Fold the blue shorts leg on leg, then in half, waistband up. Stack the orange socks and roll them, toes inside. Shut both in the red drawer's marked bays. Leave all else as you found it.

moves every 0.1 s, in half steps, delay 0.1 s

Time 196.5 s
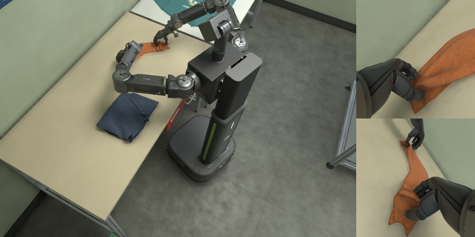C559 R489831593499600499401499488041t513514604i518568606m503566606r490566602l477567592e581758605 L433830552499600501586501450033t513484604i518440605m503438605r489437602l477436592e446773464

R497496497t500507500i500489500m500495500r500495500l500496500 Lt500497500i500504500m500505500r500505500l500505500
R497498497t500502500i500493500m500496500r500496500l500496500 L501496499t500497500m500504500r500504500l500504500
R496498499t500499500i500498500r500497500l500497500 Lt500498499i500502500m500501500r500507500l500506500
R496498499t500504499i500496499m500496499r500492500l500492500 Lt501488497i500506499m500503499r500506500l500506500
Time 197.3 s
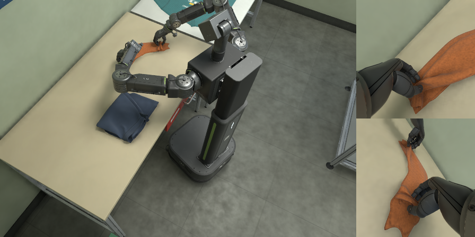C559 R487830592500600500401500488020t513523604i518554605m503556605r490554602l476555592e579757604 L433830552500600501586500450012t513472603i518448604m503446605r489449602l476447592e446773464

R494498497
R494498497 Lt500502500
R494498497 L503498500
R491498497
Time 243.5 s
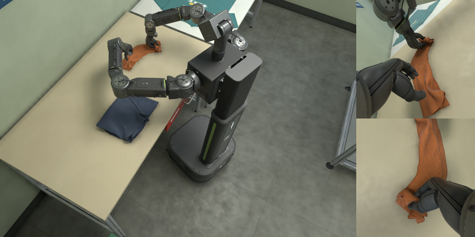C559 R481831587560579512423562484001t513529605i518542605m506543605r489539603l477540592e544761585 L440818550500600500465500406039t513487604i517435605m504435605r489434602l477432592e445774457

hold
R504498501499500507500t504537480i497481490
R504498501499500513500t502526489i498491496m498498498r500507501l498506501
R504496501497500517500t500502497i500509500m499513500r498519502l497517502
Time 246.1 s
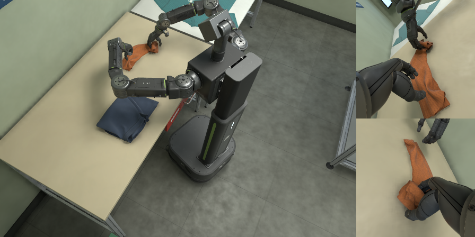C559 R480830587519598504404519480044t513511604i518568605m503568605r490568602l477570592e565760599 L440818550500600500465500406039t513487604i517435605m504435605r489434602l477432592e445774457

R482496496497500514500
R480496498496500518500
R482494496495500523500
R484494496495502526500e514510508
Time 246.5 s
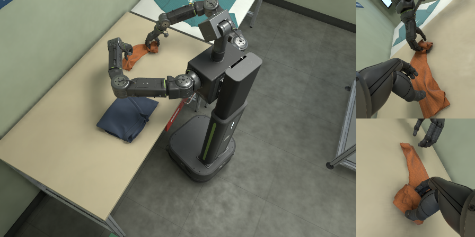C559 R476829586510599502403510480044t513511604i518568605m503568605r490568602l477570592e565761599 L440818550500600500465500406039t513487604i517435605m504435605r489434602l477432592e445774457

R489494497493500530500e520510511
R491494497495500531500
R491492497493500530500
R487490496493500527500
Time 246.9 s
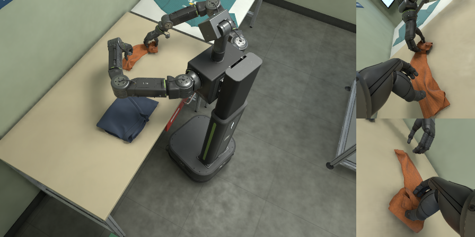C559 R473828586493600499402493480044t513511604i518568605m503568605r490568602l477570592e568762601 L440818550500600500465500406039t513487604i517435605m504435605r489434602l477432592e445774457

R481488493496500521500
R476484493496500516500
R474482492499500507500
R473480493500500500500
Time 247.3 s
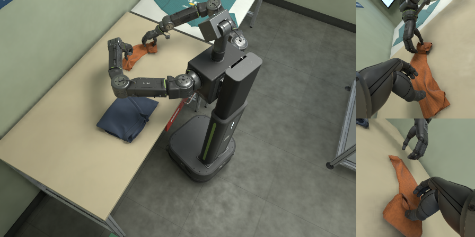C559 R469826585481598496404481481044t513511604i518568605m503568605r490568602l477570592e570764602 L440818550500600500465500406039t513487604i517435605m504435605r489434602l477432592e445774457

R473484493501500496500
R472488492503500491500
R470492493503500489500
R469494492503500489500
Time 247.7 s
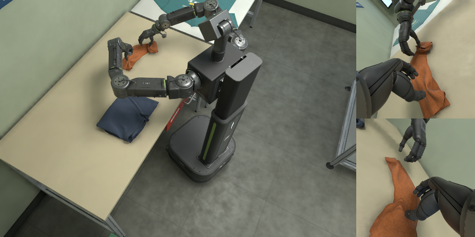C559 R464824584485599497403484480044t513511604i518568605m503568605r490568602l477570592e565764600 L440818550500600500465500406039t513487604i517435605m504435605r489434602l477432592e445774457

R469496492501500490500
R472500492503500491500
R476500493
R481500493501500496500
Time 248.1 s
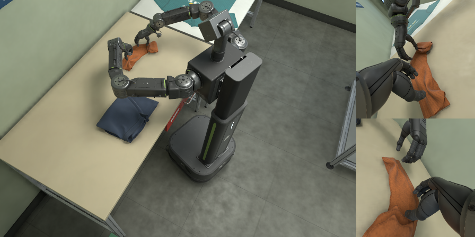C559 R458824583491600498402491480044t513511604i518568605m503568605r490568602l477570592e558765596 L440818550500600500465500406039t513487604i517435605m504435605r489434602l477432592e445774457

R486500495
R493500496501500499500
hold
hold
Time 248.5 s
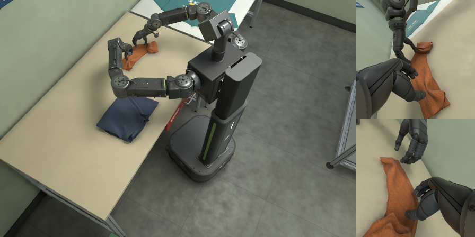C559 R455824582493600498402493480044t513511604i518568605m503568605r490568602l477570592e554766594 L440818550500600500465500406039t513487604i517435605m504435605r489434602l477432592e445774457

R503498500
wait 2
R507496501t500495500i500504500m500504500r500505500l500502500
R513494501499500501500
R524490504497500503500t500496500l500502500
R534486508494500503500l500502500e531492519
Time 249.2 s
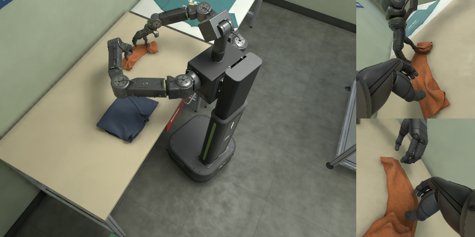C559 R456824582493600498402493480048t512509605i518569605m503570605r490570602l477571592e554766594 L440818550500600500465500406039t513487604i517435605m504435605r489434602l477432592e445774457

R543486511493500504500l500502500e539490523 Le500494506
R547488509493500504500
R550492509493500504500 L503498500500500500500
R551494510493500504500
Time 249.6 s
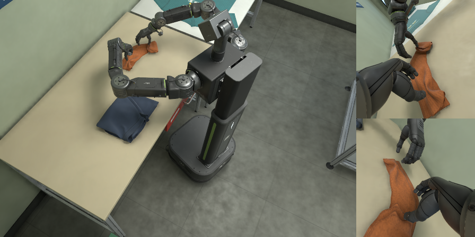C559 R461822583491599496402490480052t512507605i518571605m503572605r490573602l477574592e561764598 L440818550500600500465500406039t513487604i517435605m504435605r489434602l477432592e445774457

R554500510494500506500
R557506510496500507500
R555512509497500509500
R550518509497500509500
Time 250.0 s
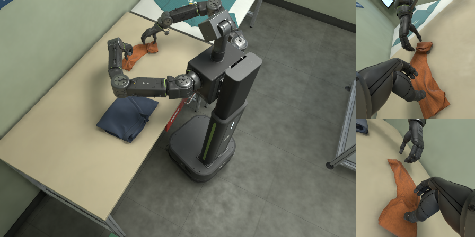C559 R470821585487599492403486481052t512507605i518571605m503572605r490573602l477574592e571764602 L440818550500600500465500406039t513487604i517435605m504435605r489434602l477432592e445774457

R538524506499500507500
R524528504
R513534501
R508538500
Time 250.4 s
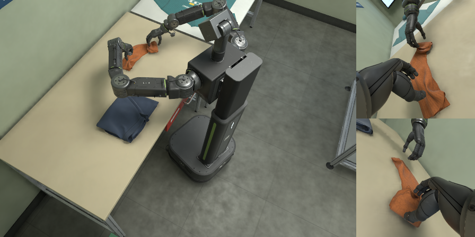C559 R477825587482598491404480481052t512507605i518571605m503572605r490573602l477574592e578766605 L440818550500600500465500406039t513487604i517435605m504435605r489434602l477432592e445774457

R506532500e497516500 L501498499
R504524499e493512499
Re493508499
hold
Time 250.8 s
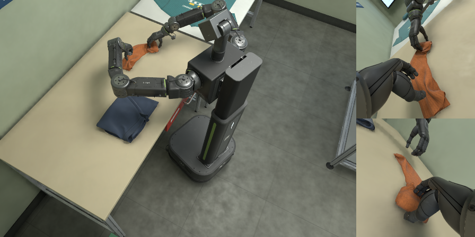C559 R478831587482598491404481481052t512507605i518571605m503572605r490573602l477574592e578769605 L440818550500600500465500406039t513487604i517435605m504435605r489434602l477432592e445773457

hold
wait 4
R503500497
hold
hold
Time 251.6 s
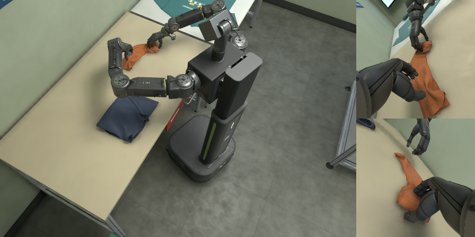C559 R478832587482598491404481481052t512507605i518571605m503572605r490573602l477574592e578769605 L440818550500600500465500406039t513487604i517435605m504435605r489434602l477432592e445773457

hold
R500498497500498500500t500506500i500494500m500495500r500495500l500495500
R497498497500498503500t500511500i500488500m500489500r500489500l500489500
R496500499499498504500t500512500i500488500m500488500r500488500l500489500
R496500499t500504500i500496500m500495500r500494500l500495500
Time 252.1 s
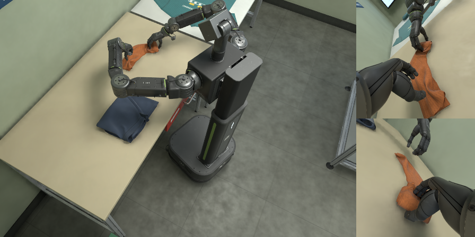C559 R478832587482598491404480480043t512511605i518566605m503567605r490568602l477568592e578769605 L440818550500600500465500406039t513487604i517435605m504435605r489434602l477432592e445773457

R496500499500500506500t501513498i500494499m500498500r500494500l500495500
R496498496t502525493i499487497m500494499r500495500l500495500
R496498496501500499500t503532487i499482495m500491497r500495500
R493494496503500489500t503524489i500485495m500490497r500494500l500495500
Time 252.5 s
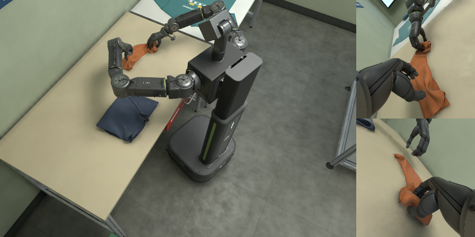C559 R477832587479597491405478480019t513527603i517556604m503560605r490559602l477560592e578771605 L440818550500600500465500406039t513487604i517435605m504435605r489434602l477432592e445773457

R490492496504500476500t501511496i500491498m500494499r500494500l500495500
R490490496506500467500t501504500i500494499m500497501l500495500
R490490496508500460500t500501501i499495500m500499501r500496500l500496500e442468474
R493490496509500462500t500499501m500499501r500496500l500496500
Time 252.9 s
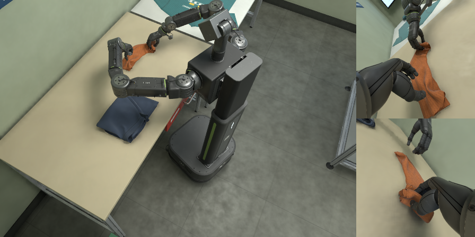C559 R475831586490599492403489480006t514535601i518552604m503553604r489552603l477554592e572768603 L440818550500600500465500406039t513487604i517435605m504435605r489434602l477432592e445773457

R496492496508500472500t500499501i500496500r500496499
R500496497504500484500t500498501i500498500r500496499l500497500
Rm500499500
R503498500t499499500l500498500
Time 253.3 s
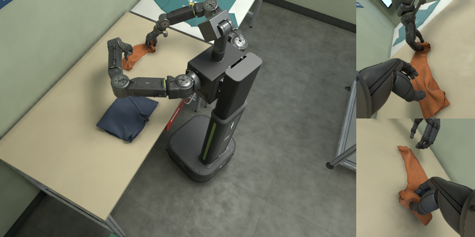C559 R475830586509600497402508480008t513530603i517551605m503552605r489548602l477550592e565764600 L440818550500600500465500406039t513487604i517435605m504435605r489434602l477432592e445773457

Rr500498500
Rt500502500i500498500m500499500
Rt501512496i500493498m500496499
Rt503523490i500487495m500493498
Rt504529485i499483493m500491497r500499500l500499500
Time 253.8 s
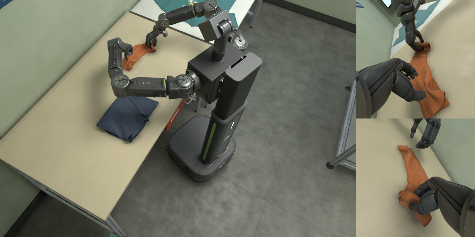C559 R475830586509599497402509480007t513530604i517550605m503551605r489546602l477548592e564764599 L440818550500600500465500406039t513487604i517435605m504435605r489434602l477432592e445773457

hold
Ri500482492r500498500l500498500
Rt504528485m501492497r500497500
Ri503481492l500498500
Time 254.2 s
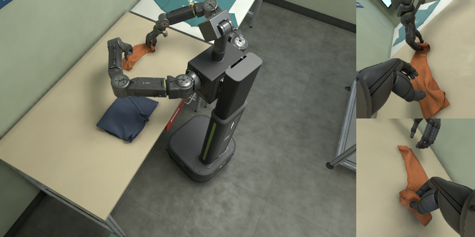C559 R475830586509600497402508480004t512533603i513550605m503549605r489546603l477547592e564764599 L440818550500600500465500406039t513487604i517435605m504435605r489434602l477432592e445773457

hold
Rt504529484i501480492m501491496r501497499
Rt502530484l500499500
hold
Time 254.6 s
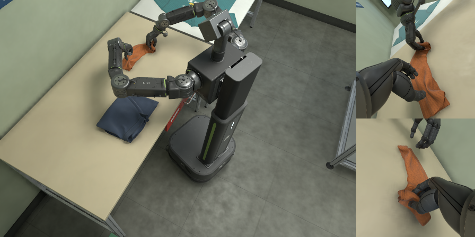C559 R475830586509599497402508480004t515532603i521549605m503549605r489545603l477545592e564764599 L440818550500600500465500406039t513487604i517435605m504435605r489434602l477432592e445773457

Ri499480491m500491496r500497499
Ri500479491l500499500
hold
R506496500501500499500m501491496
R508492500m501490496
R514486500503500494500t504531483
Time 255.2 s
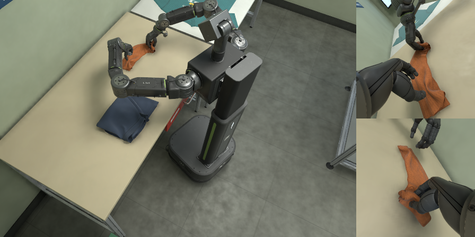C559 R475830586510599497402509480004t513532604i518549606m503548605r489544603l476543592e564764599 L440818550500600500465500406039t513487604i517435605m504435605r489434602l477432592e445773457

R518482501506500491500r500497499
R517478500510500484500l500499500
R513476498511500477500i499479491
R506478497511498474500
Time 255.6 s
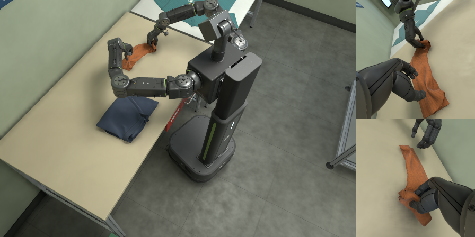C559 R477828586514599500403514480003t514532604i518549606m503547605r489543603l476543592e565761599 L440818550500600500465500406039t513487604i517435605m504435605r489434602l477432592e445773457

R500484497511498472500
R491492497509500470500i500479490
R483496495509500470500t504532482r501498500
R476498493508500469500
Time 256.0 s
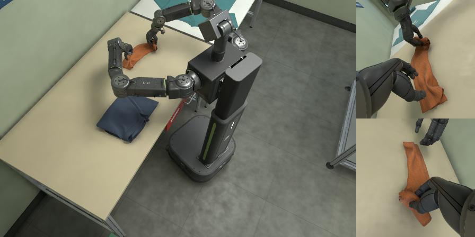C559 R478825586531595506407531481003t513532604i516548606m503547605r489543602l476542592e558758595 L440818550500600500465500406039t513487604i517435605m504435605r489434602l477432592e445773457

R472500489508500469500
R470504491507498470500
R470508491508496472500t504533482m501491496
R473518491507494473500r500498499
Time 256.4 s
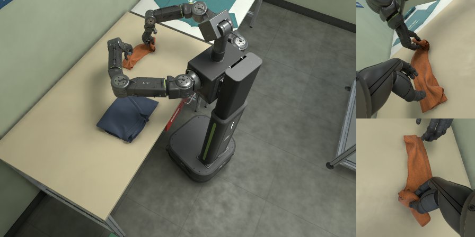C559 R473825585548587509415549482003t513531604i517548606m503547605r489543603l476542592e545761585 L440818550500600500465500406039t513487604i517435605m504435605r489434602l477432592e445773457

R480524489507496473500e417548387
R490524490504496479500l501499500e430540391 Le497502503
R490508493507496490500e449528409 Le499502501
R491494494i499480491m501491496e474520444
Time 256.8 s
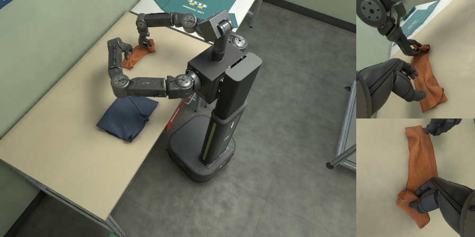C559 R470829584562577512425563482003t514531604i517548606m503546605r489542603l477542592e531768568 L440818550500600500465500406039t513487604i517435605m504435605r489434602l477432592e445773457

Re488512472 Le499500504
hold
Rr501498499
R506498500
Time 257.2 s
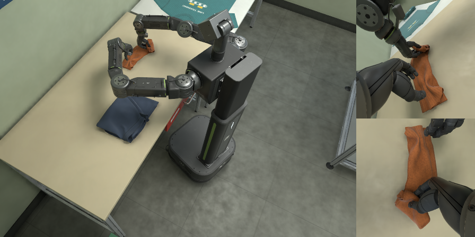C559 R468828583562577515426564482003t514531604i518547606m504546605r489542603l477541592e528770561 L440818550500600500465500406039t513487604i517435605m504435605r489434602l477432592e445773457

Ri498480491
hold
hold
Rt503534481
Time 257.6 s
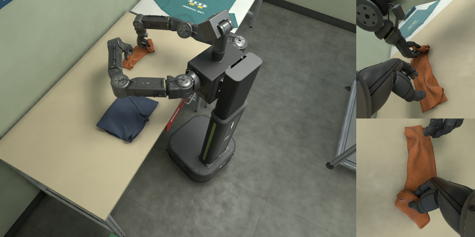C559 R468828584562577515426564482003t515530605i519547606m505546605r490542603l477541592e527771561 L440818550500600500465500406039t513487604i517435605m504435605r489434602l477432592e445773457

Ri497480490
R506500497499498501500
R504500496499494501500
R501500496499488504500
R500500494499482504500
R500500494497480506500
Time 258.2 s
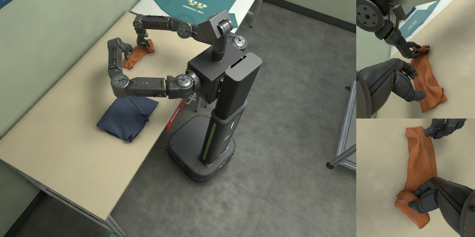C559 R467829583561577517426564479003t515530605i519547606m505546605r490542603l477541592e527771561 L440818550500600500465500406039t513487604i517435605m504435605r489434602l477432592e445773457

R498500493497480506500
R498498493497480506500
R501498493497478506500
R501500493497478506500
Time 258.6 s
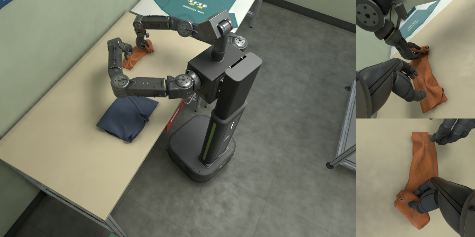C559 R466829583556579523427561469003t515530605i519547606m505546605r490542603l477541592e528769562 L440818550500600500465500406039t513487604i517435605m504435605r489434602l477432592e445773457

R501500493497480506500
R501500496499484504500
R501500496499488504500e502508507
R503500497499492501500
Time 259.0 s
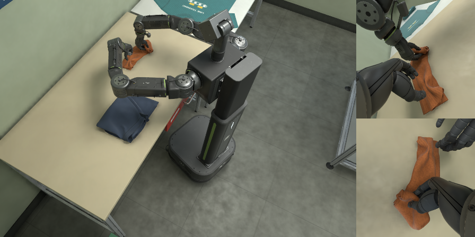C559 R465829582551581528429558460003t515530605i519547606m505546605r490542602l477541592e529767563 L440818550500600500465500406039t513487604i517435605m504435605r489434602l477432592e445773457

hold
hold
hold
hold
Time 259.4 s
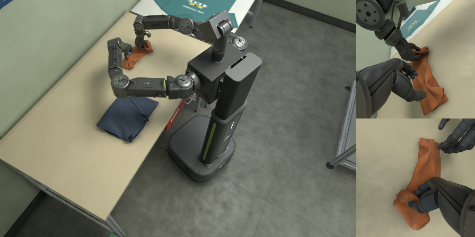C559 R464829582549582530431558457003t515531605i519547606m505546605r490541602l477541592e529768564 L440818550500600500465500406039t513487604i517435605m504435605r489434602l477432592e445774457

hold
R507498498
R508498500
R508498500
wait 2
